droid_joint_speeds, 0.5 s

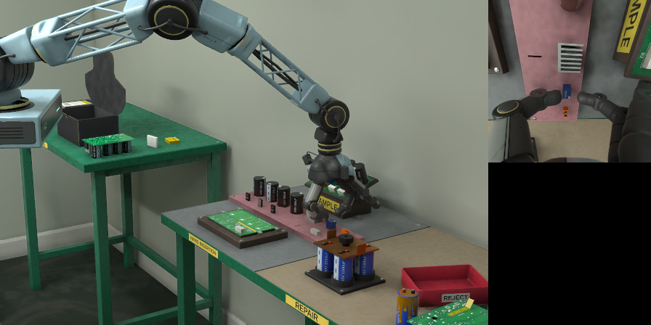R joints 23 68 30 72 -36 46 -14, 894 -88 42, 6 3 -100, 87 48 7, 25, tips 0 -25 157, 30 122 159, 0 23 160, -30 124 157. Torso joints 592. Base. Camera 536 -2034 748, 6 96 -27, 100 -7 0

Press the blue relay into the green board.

[0.00, 0.02, -0.01, -0.01, 0.00, -0.01, -0.01, 0.87, 0.000, 0.000, 0.000, 0.000, -0.004, 0.005, 0.000, -0.005, -0.001, 0.000, -0.003, 0.002, 0.000, 0.000, 0.000, 0.000]
